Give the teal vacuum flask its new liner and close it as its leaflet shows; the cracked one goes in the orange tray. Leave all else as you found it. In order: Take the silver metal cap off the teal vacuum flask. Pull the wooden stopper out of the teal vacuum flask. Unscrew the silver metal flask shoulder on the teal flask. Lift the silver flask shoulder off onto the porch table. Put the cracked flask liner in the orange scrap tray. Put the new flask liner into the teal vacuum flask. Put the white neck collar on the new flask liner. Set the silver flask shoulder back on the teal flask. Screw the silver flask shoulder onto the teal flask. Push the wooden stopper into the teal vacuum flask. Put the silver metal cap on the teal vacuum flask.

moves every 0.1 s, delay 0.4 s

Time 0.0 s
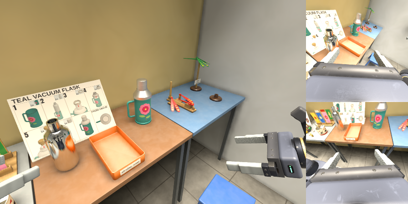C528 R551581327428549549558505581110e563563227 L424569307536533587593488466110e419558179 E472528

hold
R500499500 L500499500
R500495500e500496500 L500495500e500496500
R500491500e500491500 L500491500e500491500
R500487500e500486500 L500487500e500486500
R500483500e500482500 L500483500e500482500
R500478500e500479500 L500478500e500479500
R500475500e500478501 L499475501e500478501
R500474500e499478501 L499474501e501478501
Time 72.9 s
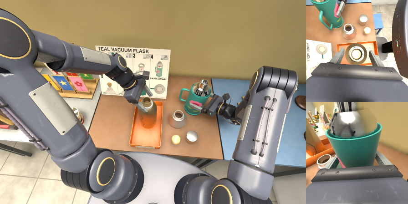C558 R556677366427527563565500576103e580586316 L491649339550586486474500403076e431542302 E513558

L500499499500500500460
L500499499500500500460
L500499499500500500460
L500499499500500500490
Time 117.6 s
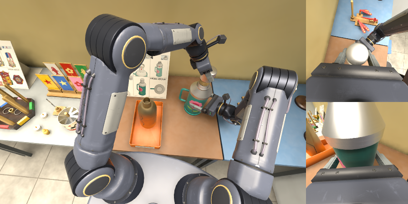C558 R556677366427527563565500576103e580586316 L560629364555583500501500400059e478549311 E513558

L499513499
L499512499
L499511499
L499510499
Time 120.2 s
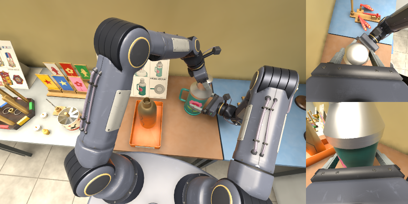C558 R558676364427528563566500576110e582585314 L560638364555583500501500400082e479551313 E513558

R521477480 L456477499
R518471483 L450481499500500500503
R513473487 L456486499
R508479491 L469491499
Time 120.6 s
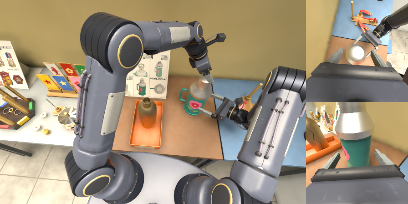C558 R568672355428528563566500575110e587581310 L556624364555583501501501400095e473546308 E513558

R504488495 L483496499
hold
R500499500
L500499499
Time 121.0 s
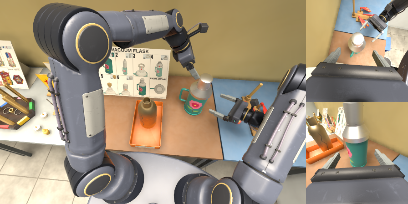C558 R576663349428528563566500575110e589574305 L539617364556583501502501400100e462541304 E513558

hold
hold
hold
hold
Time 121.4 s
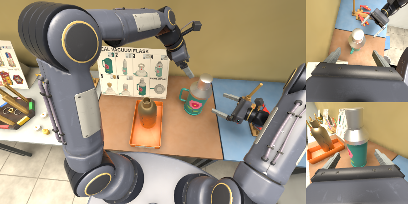C558 R577660348427528563565500576110e589571303 L535617364555583501501500400100e460540303 E513558

hold
hold
hold
hold
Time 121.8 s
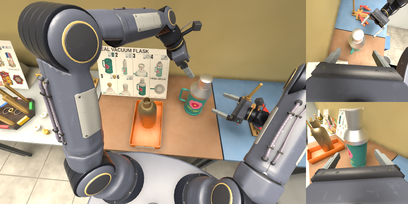C558 R577660348427528563565500576110e589571303 L535616364555583501501500400100e460540303 E513558

hold
hold
hold
hold
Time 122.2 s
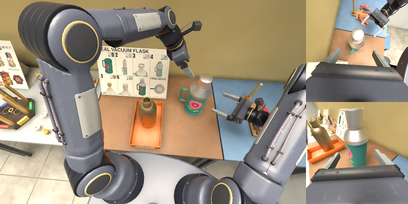C558 R577660348427528563565500576110e589571303 L535616364555583501501500400100e460540303 E513558

done
